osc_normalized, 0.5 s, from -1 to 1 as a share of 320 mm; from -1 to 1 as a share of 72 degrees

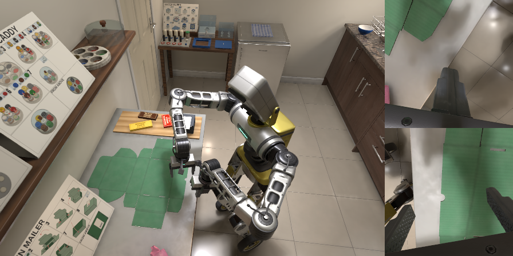R 419 -27 141, 3 -1 -100, 98 -21 3, 95. L 394 109 138, 25 -5 -97, -94 20 -26, 0. Base. Camera 644 630 1156, -28 -65 -71, -92 39 0

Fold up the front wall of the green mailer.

[0.000, 0.000, 0.000, 0.000, 0.000, 0.000, -0.73, 0.000, 0.000, 0.000, 0.000, 0.000, 0.000, 1.00, 0.000, 0.000, -0.186]
